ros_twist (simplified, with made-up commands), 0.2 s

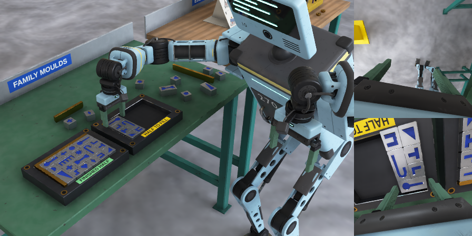R 588 -381 61, 0 0 -100, 97 26 0, 79. L 443 316 275, 0 0 -100, 0 -100 0, 110. Base. Camera 1199 830 997, -49 -66 -57, -80 60 0

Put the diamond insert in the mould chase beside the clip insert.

right_twist: {linear: {x: 0.017, y: -0.061, z: 0.054}, angular: {x: 0.00, y: 0.00, z: -0.64}}
right_gripper: {position: 0.079}
left_twist: {linear: {x: 0.000, y: 0.000, z: 0.000}, angular: {x: 0.00, y: 0.00, z: 0.00}}
left_gripper: {position: 0.110}
cmd_vel: {linear: {x: 0.000, y: 0.000}, angular: {z: 0.00}}
